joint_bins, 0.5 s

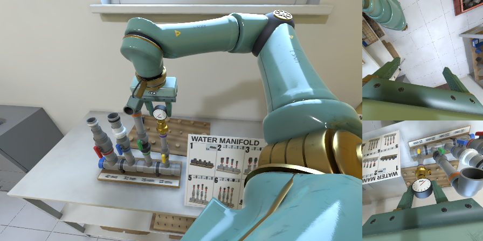R joints 128 55 -109 123 -122 116 -103, 404 -275 374, 16 -21 -96, 78 63 -1, 45. L joints 125 10 63 92 7 136 15, 212 580 529, 0 0 -100, 0 100 0, 110. Torso joints 395. Base. Head -46 40. Camera 107 -61 641, 53 -55 -64, -72 -70 0

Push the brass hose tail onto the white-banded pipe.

135 126 129 124 132 134 121 143 128 128 128 128 128 128 128 255 128 128 128 128 128 128
